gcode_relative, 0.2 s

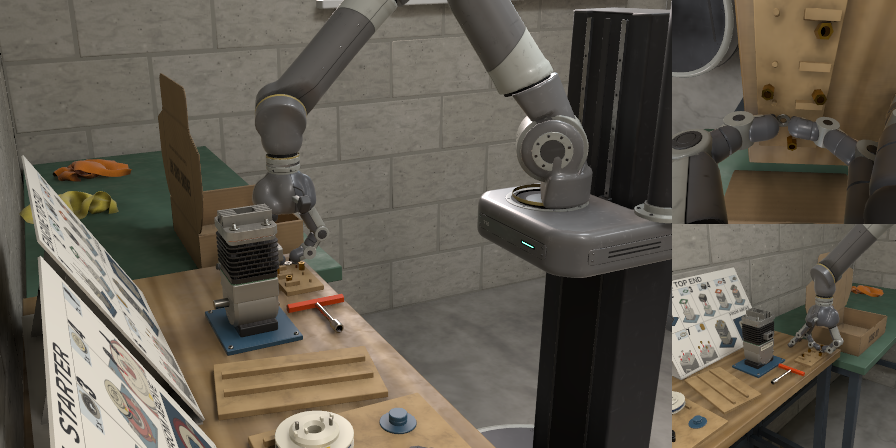R 521 -145 864, 0 0 -100, 100 0 0, 8, tips 0 -17 157, 30 112 167, 0 14 160, -30 114 165. Base. Camera 898 1036 1364, -35 -88 -33, -92 38 -2

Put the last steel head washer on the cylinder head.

G91 G1 X0.0 Y0.3 Z11.3 A0.0 B0.0 C0.0 S0.0
M100 (ring) 0.0 -5.0 2.6
